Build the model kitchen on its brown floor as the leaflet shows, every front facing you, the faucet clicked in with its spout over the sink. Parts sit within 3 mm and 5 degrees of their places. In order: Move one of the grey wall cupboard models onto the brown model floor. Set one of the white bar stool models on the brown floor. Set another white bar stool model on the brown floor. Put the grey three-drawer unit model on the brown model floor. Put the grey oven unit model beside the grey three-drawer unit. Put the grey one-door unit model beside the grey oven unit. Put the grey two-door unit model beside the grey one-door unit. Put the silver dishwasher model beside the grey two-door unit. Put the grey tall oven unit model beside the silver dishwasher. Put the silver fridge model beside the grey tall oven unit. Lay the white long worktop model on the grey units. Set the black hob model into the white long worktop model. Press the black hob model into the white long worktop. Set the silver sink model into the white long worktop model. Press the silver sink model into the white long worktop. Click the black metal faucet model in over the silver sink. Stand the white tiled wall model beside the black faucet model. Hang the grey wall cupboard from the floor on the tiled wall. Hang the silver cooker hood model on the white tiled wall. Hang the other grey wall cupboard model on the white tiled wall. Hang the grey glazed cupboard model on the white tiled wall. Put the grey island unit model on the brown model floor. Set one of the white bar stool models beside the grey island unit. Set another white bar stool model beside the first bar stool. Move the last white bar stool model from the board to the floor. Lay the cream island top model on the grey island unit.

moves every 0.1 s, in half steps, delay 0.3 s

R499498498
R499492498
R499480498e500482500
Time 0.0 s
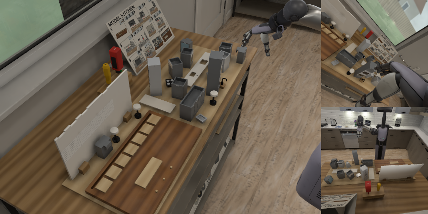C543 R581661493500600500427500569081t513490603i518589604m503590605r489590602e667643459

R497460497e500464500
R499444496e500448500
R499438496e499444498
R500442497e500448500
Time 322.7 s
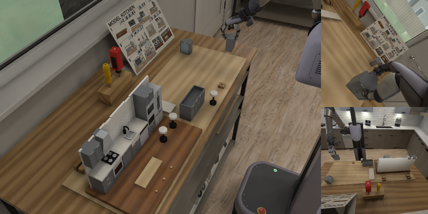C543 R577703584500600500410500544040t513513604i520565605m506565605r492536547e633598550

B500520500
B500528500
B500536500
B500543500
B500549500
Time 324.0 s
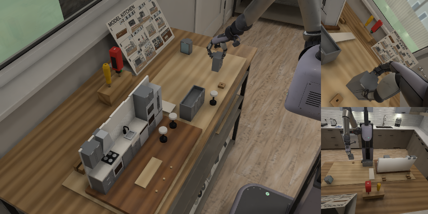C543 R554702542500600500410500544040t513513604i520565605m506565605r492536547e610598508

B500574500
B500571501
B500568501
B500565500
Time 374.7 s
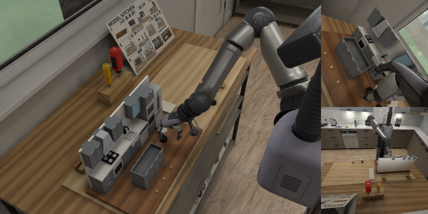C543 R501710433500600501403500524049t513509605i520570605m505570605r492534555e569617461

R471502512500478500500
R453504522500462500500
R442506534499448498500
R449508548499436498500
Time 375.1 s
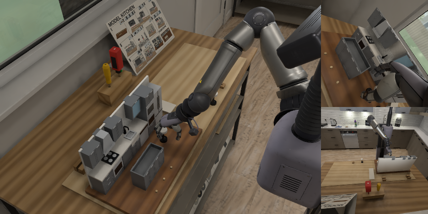C543 R499710434500600501402500521049t513509605i520570605m505570605r492534555e569617462

R464504562498430501500e437458404
R490500569500430503500e447476425
R517502569500434503500e470500471
R532506559500448500500e488512505
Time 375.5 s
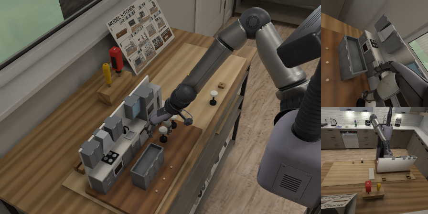C543 R491712440501600500401501489049t513509605i520570605m505570605r492534555e564615456

R532506547499462498500e497514515
R519502526499478498500
hold
hold
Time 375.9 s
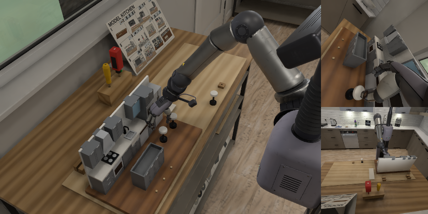C543 R493713453500600501412500452049t513509605i520570605m505570605r492534555e557613449

hold
hold
hold
hold
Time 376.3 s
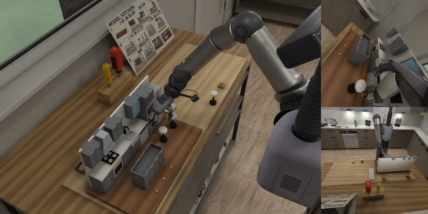C543 R494713455500600500415500448049t513509605i520570605m505570605r492534555e557614450

R500510497
R500520497
R502530499
R502530499
R502532499
R500530497
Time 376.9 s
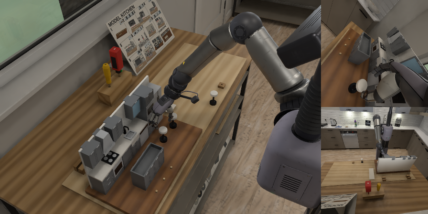C543 R494715455500600500415500448049t513509605i520570605m505570605r492534555e557615450

R500530497
R500526497
R500518500
hold
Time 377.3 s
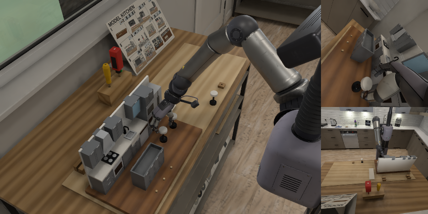C543 R494721455500600500415500448049t513509605i520570605m505570605r492534555e556619453

R500502497
Rt500504500i500496500m500496500
Rt500505500i500495500m500495500
Rt500505500m500495500
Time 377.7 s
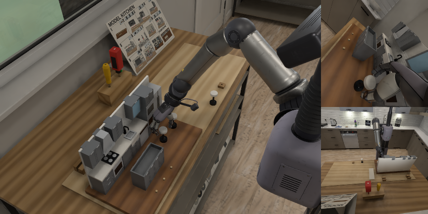C543 R494724455500600500415500448049t513509605i520570605m505570605r492534555e555622454

Rt500504500i500495500m500495500
Rt500504500i500495500m500495500
Rt500504500i500495500m500495500
Rt500504500i500495500m500495500
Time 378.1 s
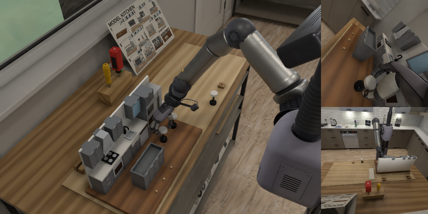C543 R494724455500600500415500448040t513513605i520565605m505565605r492534555e555622454

Rt500504500i500495500m500495500
Rt500504500i500495500m500495500
Rt500499500i500497500m500501500
Rt500506499i500498499m500498499
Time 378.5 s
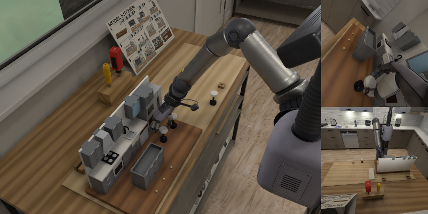C543 R494724455500600500415500448030t513517605i520559605m505560605r492534555e555622455

Rt501512497i500496498m500496498r500500498
Rt501517496i499494498m500493498
Rt501515496r500500497
Rt501514497i499493499
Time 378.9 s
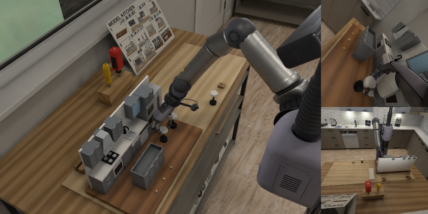C543 R494724455500600500415500448028t513517605i520557605m505559605r492534555e555622454

Rr500500498
Ri499492498m499492498r500500498
hold
Rr500500498
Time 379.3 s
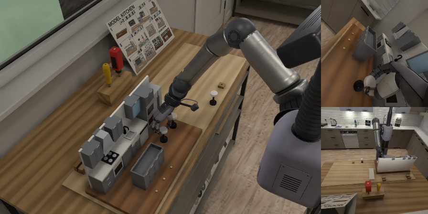C543 R494724455500600500415500448026t513519604i520558605m506559605r492534552e555622454

hold
Rm500494498r500500498
hold
R500496497
R502480496r500501499
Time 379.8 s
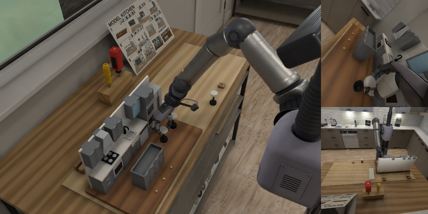C543 R494724455500600500415500448026t513519604i520557605m505558605r492534549e555622455

R507464489
R527460461501492502500e527460488
R548466430501484502500e539456493
R566476399500474500500r500501499e544460496
R569484381502466499500e536468493
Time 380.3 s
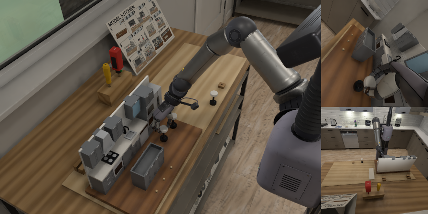C543 R494722454500600500415500448026t513519604i520557605m505558605r492535548e555620453

R558488367502456499500e515476484
R537490361502452499500e490482469
R501490360500450500500e457488447
R468492364500454500500e437498425
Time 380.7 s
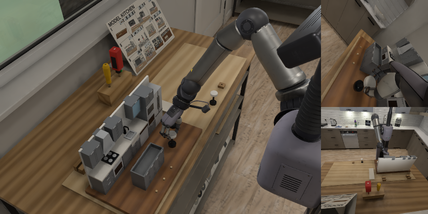C543 R504717440500600501422500437026t513519604i520557605m505558605r492536547e562613452

R435494374500464500500e424506410
R413494385500478500500e426514403
R404494403500490500500e434522407
R407496419e444528419
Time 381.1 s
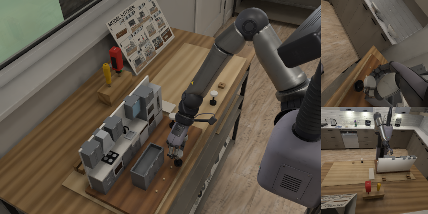C543 R506716416499600502443501418026t513519604i520557605m505558605r492536547e557610444

R430506442
R453514464500500503500
R479516484
hold
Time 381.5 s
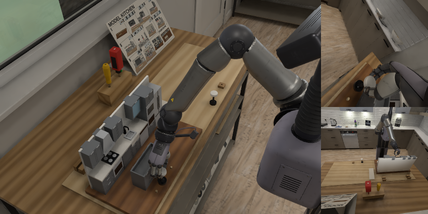C543 R489715397500600502452502412026t513519604i520557605m505558605r492536547e543614425

hold
R500498500
hold
hold
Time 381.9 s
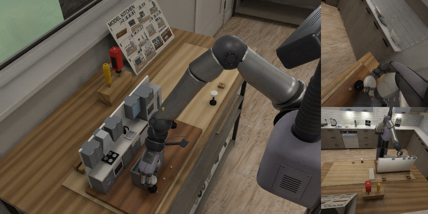C543 R485717394499600502452501412026t513519604i520557605m505558605r492536547e541617424

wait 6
R501500502
hold
hold
R502498499
Rm501493497
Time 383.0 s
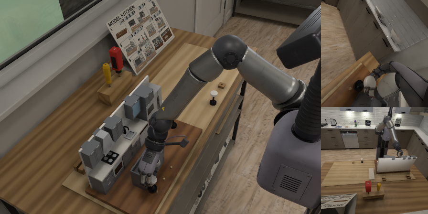C543 R485717394499600502452501412026t513519604i520557605m505558605r492536547e541617424

R502498499
R510504502
R518508506503500500500
R519514507
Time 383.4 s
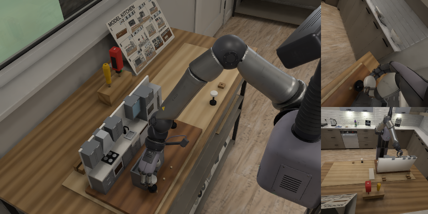C543 R485717394499600502452501412026t513519604i520557605m505558605r492536547e541617424

R518514506
R510516502
R506516500
R502516499
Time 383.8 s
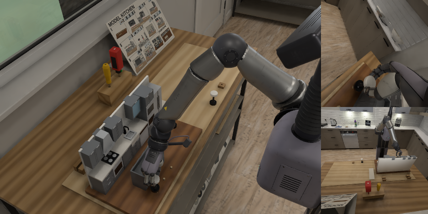C543 R487719395499600503452502412026t513519604i520557605m506558605r492536547e542617426

R502514499
R502510499501500502500
R502506499
hold
